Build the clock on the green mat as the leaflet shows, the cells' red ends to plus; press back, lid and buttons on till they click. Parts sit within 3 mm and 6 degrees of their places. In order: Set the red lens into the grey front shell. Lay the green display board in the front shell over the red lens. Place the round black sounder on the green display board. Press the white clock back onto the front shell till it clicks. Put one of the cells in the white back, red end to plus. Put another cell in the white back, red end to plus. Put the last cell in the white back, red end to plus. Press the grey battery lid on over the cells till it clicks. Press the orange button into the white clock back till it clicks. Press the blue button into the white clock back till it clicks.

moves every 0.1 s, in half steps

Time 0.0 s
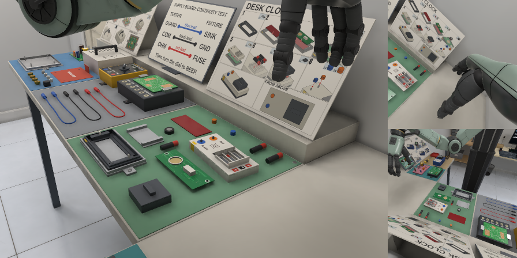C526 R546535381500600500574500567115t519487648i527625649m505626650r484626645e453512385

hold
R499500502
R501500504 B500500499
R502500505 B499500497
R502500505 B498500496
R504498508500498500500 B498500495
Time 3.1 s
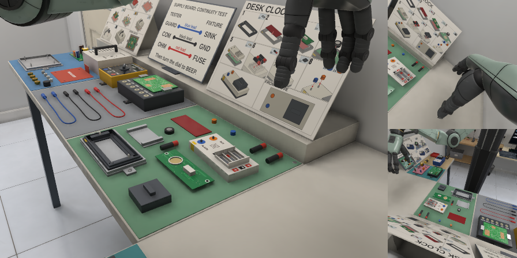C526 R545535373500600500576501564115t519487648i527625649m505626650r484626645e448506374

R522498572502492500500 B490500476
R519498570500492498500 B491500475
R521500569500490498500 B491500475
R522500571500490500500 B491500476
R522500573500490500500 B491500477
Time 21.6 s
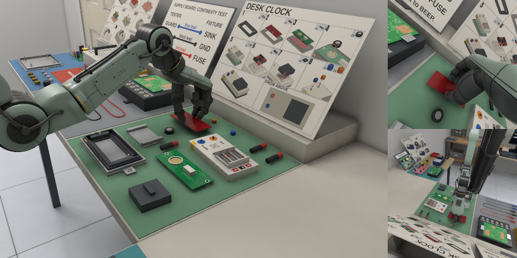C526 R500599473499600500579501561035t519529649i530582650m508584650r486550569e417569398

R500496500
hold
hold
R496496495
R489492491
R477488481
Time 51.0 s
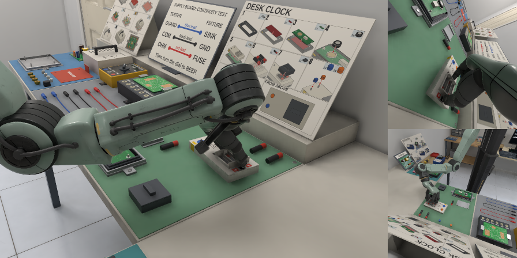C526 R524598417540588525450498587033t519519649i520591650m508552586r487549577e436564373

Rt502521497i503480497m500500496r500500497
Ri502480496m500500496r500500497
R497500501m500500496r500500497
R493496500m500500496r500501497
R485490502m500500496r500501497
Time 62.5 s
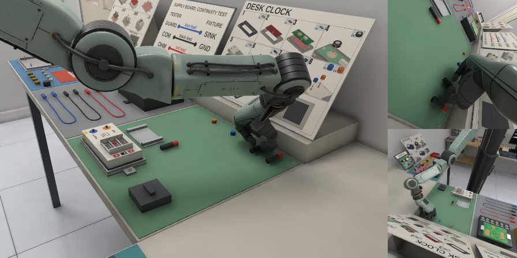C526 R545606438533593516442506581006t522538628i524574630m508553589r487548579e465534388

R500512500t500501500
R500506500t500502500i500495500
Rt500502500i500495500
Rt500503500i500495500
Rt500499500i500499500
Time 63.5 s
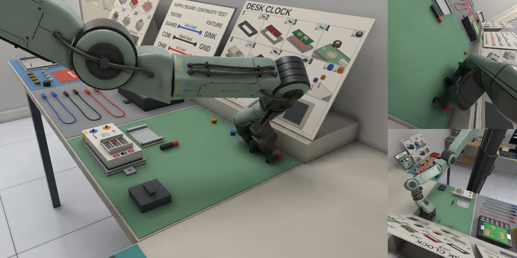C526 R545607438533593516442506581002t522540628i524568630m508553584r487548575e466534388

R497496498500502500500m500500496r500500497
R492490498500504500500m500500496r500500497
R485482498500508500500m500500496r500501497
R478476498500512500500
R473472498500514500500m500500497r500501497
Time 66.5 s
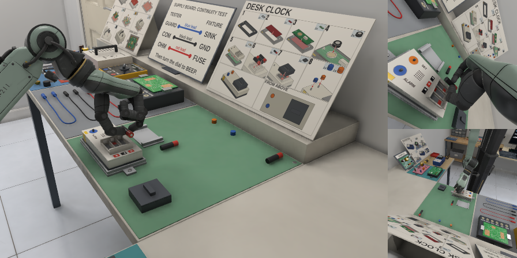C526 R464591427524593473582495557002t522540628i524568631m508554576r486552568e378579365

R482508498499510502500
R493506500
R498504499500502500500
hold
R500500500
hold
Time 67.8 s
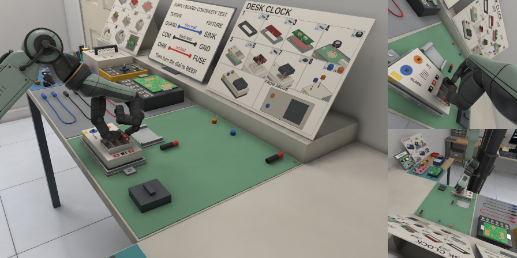C526 R462594426523594473584496555002t522540628i524568631m508554576r486552568e377579363

R500512500
R500512500
R500510500
R500506500
R500504500
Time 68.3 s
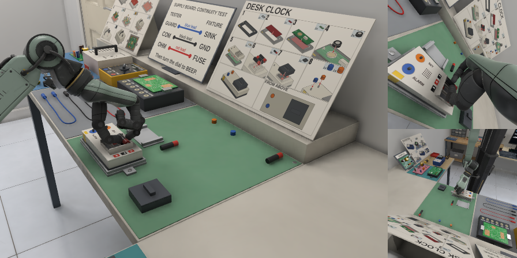C526 R463597426522594473584496554002t522540628i524568631m508554576r486552568e376579362

hold
hold
hold
Rt501504498i501496498
Rt500501500i500499500
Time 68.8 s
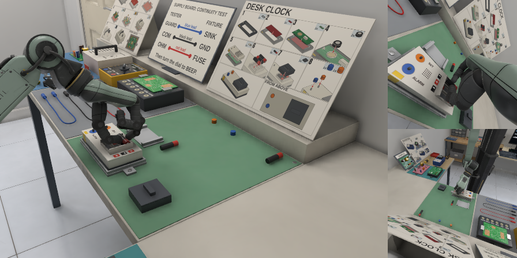C526 R463597426522594473584495554002t522540628i525568630m508554576r486552568e376579362

R498502499t500499500i500501500
hold
Rt500498500i500502500
Rt500498500i500502500
Rt500495500i499505500
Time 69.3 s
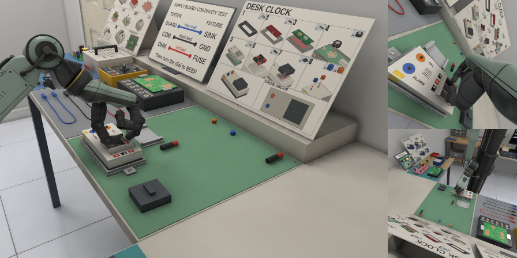C526 R462597426522594473584496554005t522538628i525570630m508554576r486552568e376579362

Rt500495500i499505501
Ri499505501
Rt500501500m500499505r500498504
R500496500t500503500m500500507r500499506
R500492500m500500507r500499506
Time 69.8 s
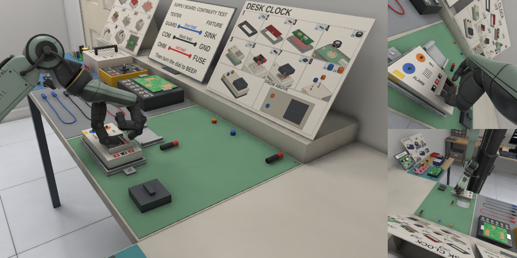C526 R462596426522594473584496554009t522536628i523576631m508553582r487550573e376579362

R500488500m499500507r500499506
R500488500m499499506r500498505
R502490501m500500503r500498504
Rm500500502
R500498500m500500502
Rr500500501
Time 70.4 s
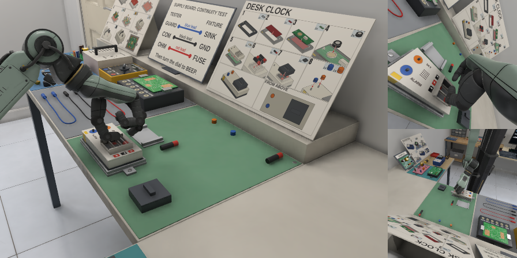C526 R462594426522594473584496554008t522537628i523576631m508553589r487548579e377579363

hold
R500498500500498500500t500496501i500504500
R502498501500496500500
R505496503500492500500t500496500
R510494504502484501500
R513494506503476499500
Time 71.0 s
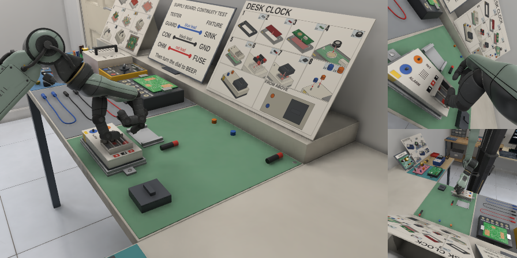C526 R464593427524594475579496561014t522533628i523580631m508553590r487548580e377579363

R516496508503468499500
R518498509504464500500
R520498510504464500500
R520500510504464500500
R520500510504464500500
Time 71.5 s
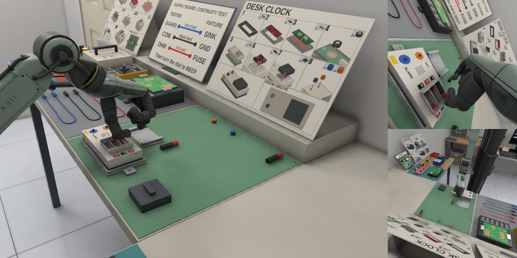C526 R469593430530595487555494583014t522533628i523580631m508553590r487548580e377579365

R520500510504466500500
R520500510503466502500
R523500509503464502500
R523500509503464502500
R521500508503464502500
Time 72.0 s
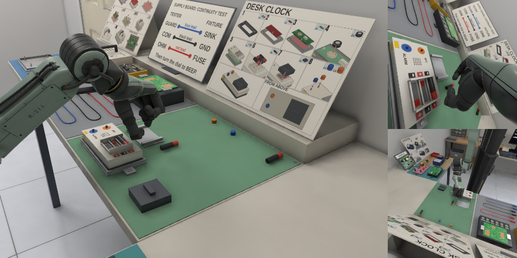C526 R475593434531595501523491597014t522533628i523580631m508553590r487548580e385579371

R521498508503464502500
R523498509502464504500
R523500509502464504500
R521500511502464504500
R523500512502464504500
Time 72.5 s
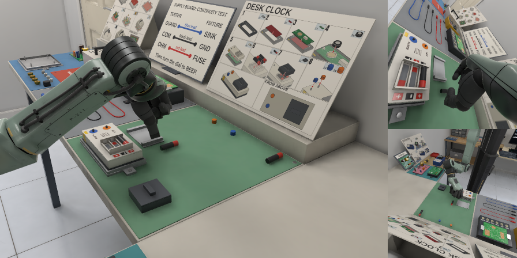C526 R481593437526596514488488599014t522533628i523580631m508553590r487548580e401577375

R524502510502466504500
R523504509502466504500
R521512511500466504500
R520524510500468504500
R516530508501472503500
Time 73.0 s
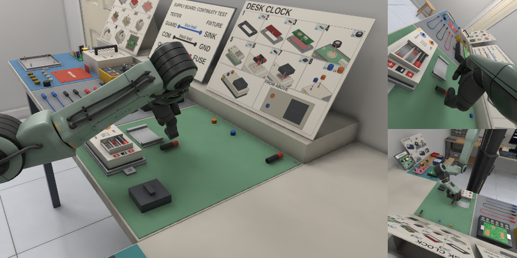C526 R486596440516596523457486589014t522533628i523580631m508553590r487548580e417573380

R511532505501480503500
R508526502500490500500
R503516502500496500500
R500508500
hold
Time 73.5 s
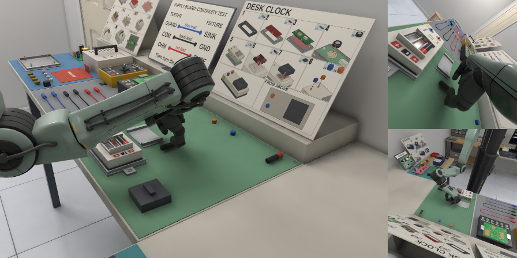C526 R488602441512596525448485584014t522533628i523580631m508553590r487548580e421571381

hold
hold
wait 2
R500506500t500503500i500496499
R500512500t500505500i500495499
R501518503i500495500
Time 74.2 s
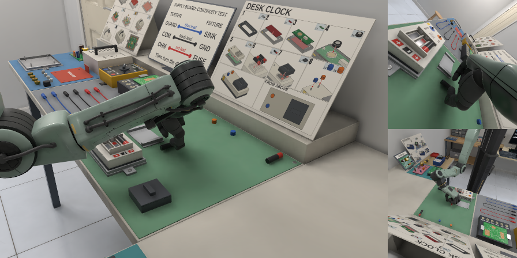C526 R488604441513596525448485584009t522536628i524576630m508553590r487548580e421571381

R501520503i500495500
R500518500i500495500
R500512500t500501500i501495500
R500506500t500502500i501495500
Rt500503500i500495500
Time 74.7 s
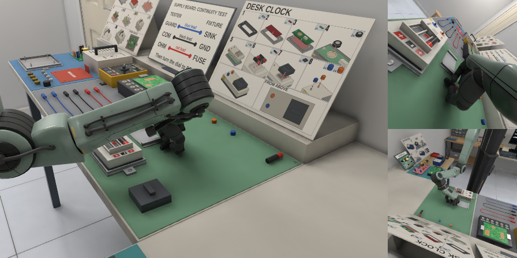C526 R488608442513596525448485584003t522539629i525569631m508553590r487548580e420571380

Rt500499500i500495500
Rt500500499i500499499
Rt501503498i501497497m500500498r500501498
Rt501507497i501495496m500500496r500500496
Rt501507497
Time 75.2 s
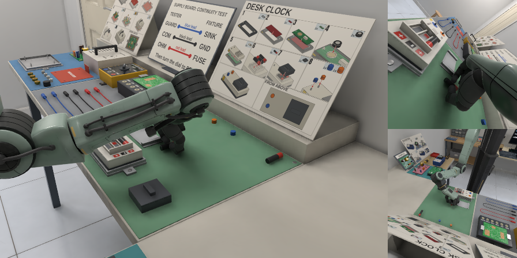C526 R488608442513596525448485584002t522539628i525567630m508553587r487548577e420571380

Rt501508497i501494497m500500496r500500496
R500498500m500500496r500500497
R498494499500502500500m500500496r500500497
R495488497500506500500i501493497m500500496r500501497
R490472494498512499500
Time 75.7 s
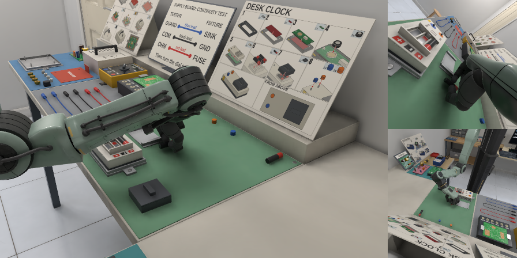C526 R488606441513596524450485585002t522539628i525567630m508553581r487549572e419572380

R482458491498520499500m500500496r500501497
R477448488498528499500
R473446486498534499500m500501497r500501497
R472456485498536499500
R473472486498536499500
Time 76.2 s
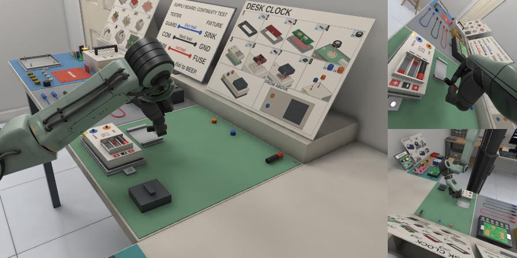C526 R482593437520596518475488596002t522539628i525567631m508554576r487550568e408576377

R472486488498536499500r500501499
R471496487497536501500
R472500485497536501500
R473500486498536499500
R472500488498536499500
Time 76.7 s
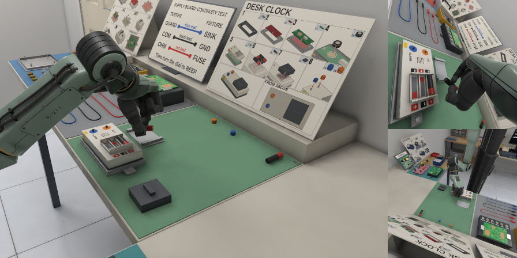C526 R473591433525597506514490599002t522539628i525567631m508554576r486551567e391579372

R472500485497536501500
R472500485497536501500
R473500486497536501500
R473500486497536501500
R473502486497536501500
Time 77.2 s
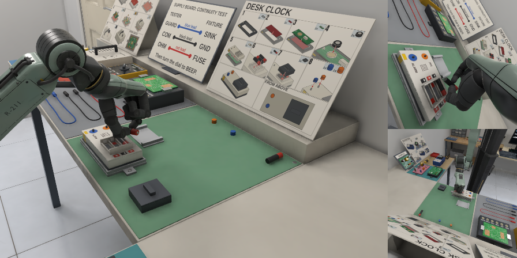C526 R466591428524597495548493588002t522539628i525567631m508554576r486551567e377579367

R473500486497536501500
R473500486497536501500
R473500486497536501500
R474500484497536501500
R475502487499532502500
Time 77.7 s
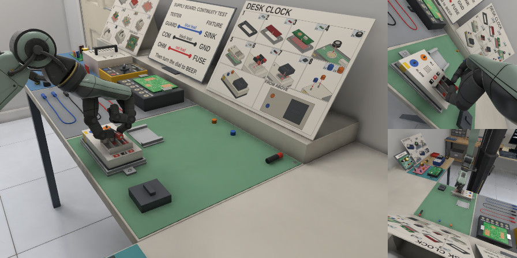C526 R458591423520597485575494566002t522539628i525567631m508554576r486551567e371578359

R479504489499530502500
R485504491499524502500
R490504494499516502500
R495504497
R498506499497502501500
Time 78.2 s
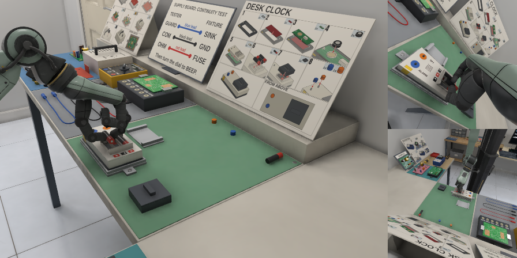C526 R455593421516597482585496553002t522539628i525567631m508554576r486551567e370577356

hold
hold
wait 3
R500502500
R500504500
R500506500
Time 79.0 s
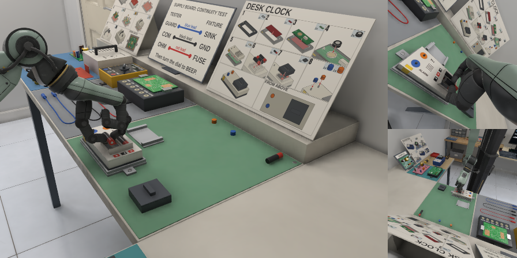C526 R455593421516597481585496553002t522539628i525567631m508554576r486551567e371578356

R500508500
R500510500
R500510500
R498510499501498498500
R498510499
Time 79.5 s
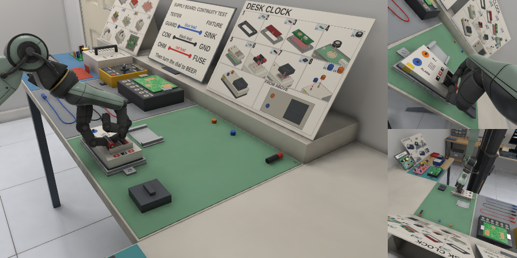C526 R455596421517597481584496553002t522539628i525567631m508554576r486551567e369577355

R500508500
Rt500507498m500500499
R500504500
hold
hold
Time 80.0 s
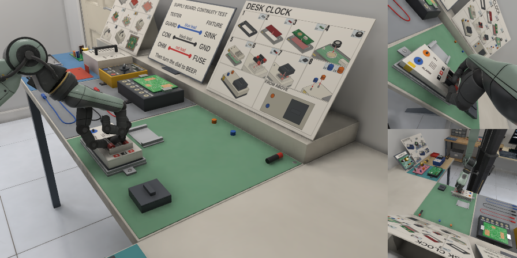C526 R455597421517597482584495553002t522540629i525567631m508554575r486551567e369577354

hold
R500502500t500505498i501495497
R500500500t500501499i500499499
R500496500t500499500i500501500
R500492500
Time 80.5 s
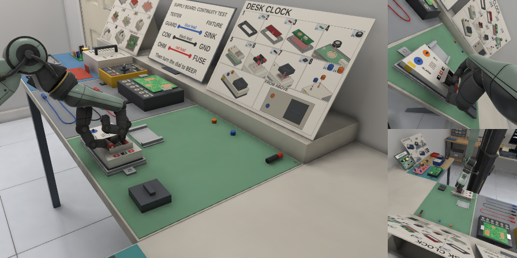C526 R455596421517597482584495554003t522539629i525568631m508554575r486551567e369577354

R500488500t500498500i500501500
R500488500t500497500i499506500m500499505r500498504
R500492500t500496500i499507500m500499507r500497507
Rt500499500m500501508r500497508
Rm500500507r500499507
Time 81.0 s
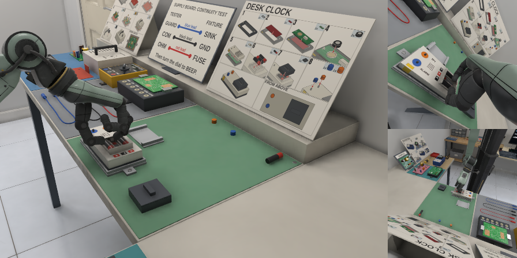C526 R455594421517597482584495554009t522536629i524575631m508553583r487548575e370577355

Rt501502500m500500506r500500505
R502500501t501499500i500502500m500500503
R506498501500504500500t500496500i499505500m500500502r500500502
R512496500500506500500t500496500m500500502
R528494501502512501500
